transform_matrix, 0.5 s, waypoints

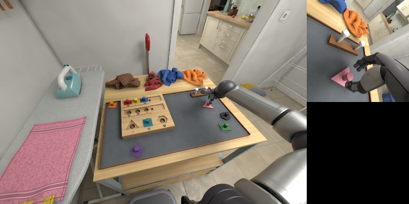R 516 -458 910, 0 0 -100, 82 -57 0, 36, tips 12 15 105, 20 64 105, 6 64 105, -8 34 55. Base. Head -12 47. Camera 128 -20 1401, 67 -15 -73, -21 -98 0
matrix: 0.574 0.819 -0.001 0.516 0.819 -0.574 -0.001 -0.458 -0.001 0.000 -1.000 0.910; gripper: 0.036; thumb: 0.012 0.015 0.105; index: 0.020 0.064 0.105; middle: 0.006 0.064 0.105; ring: -0.008 0.034 0.055
base: 0.000 0.000 0.000
head: -0.216 0.816

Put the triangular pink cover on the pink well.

matrix: 0.574 0.819 -0.001 0.514 0.819 -0.574 -0.001 -0.458 -0.001 0.000 -1.000 0.895; gripper: 0.021; thumb: 0.013 0.024 0.105; index: 0.020 0.055 0.105; middle: 0.005 0.055 0.105
